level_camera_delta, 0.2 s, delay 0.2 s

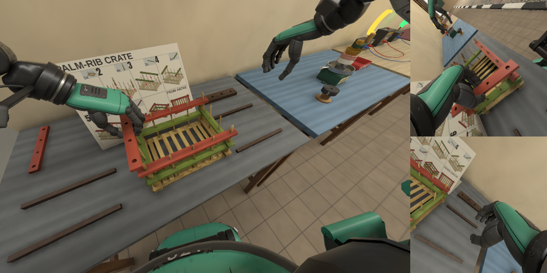R 220 199 418, 0 100 0, -55 0 83, 40, tips 15 19 124, 21 74 125, 4 75 126, -13 75 122, -27 76 110. L -192 278 230, 0 100 4, -93 1 -36, 20, tips 15 -29 124, 21 -65 125, 4 -64 125, -12 -62 122, -28 -62 109. Base. Head -14 44. Camera 465, 2 78 62, 100 -3 0

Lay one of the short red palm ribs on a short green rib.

R500500500500500500499t500500500i500499500m500500500r500500500l500500500 L501504501500499500485t500473490i500515495m500508497r501506498 B500500500
